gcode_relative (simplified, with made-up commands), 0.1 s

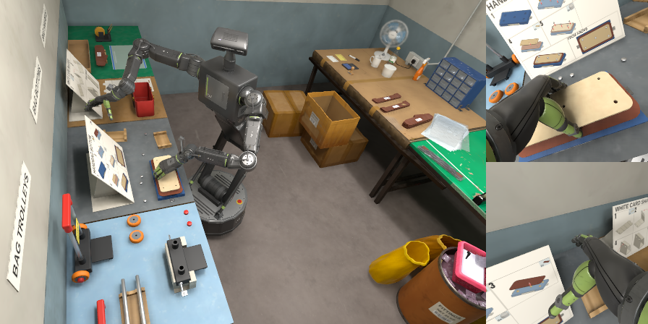R 581 -384 242, 55 18 -82, 30 -95 -1, 96, tips 15 -31 112, 21 125 112, 4 125 113, -12 125 109, -29 121 88. L 473 15 50, -8 -25 -97, -90 44 -4, 96, tips 15 9 124, 21 -103 125, 4 -101 126, -13 -103 122, -28 -97 106. Base. Camera 1219 944 1332, -61 -38 -70, -64 76 15

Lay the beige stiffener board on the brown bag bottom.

T2 G91 G1 X0.0 Y0.0 Z0.0 A0.0 B0.0 C0.0 S81.7
T2 M100 (thumb) -0.1 27.8 4.0
T2 M100 (index) 0.0 -14.8 -0.6
T2 M100 (middle) 0.0 -8.7 0.5
T2 M100 (ring) -0.5 -3.8 -0.1
T2 M100 (little) -0.1 -1.1 -1.2
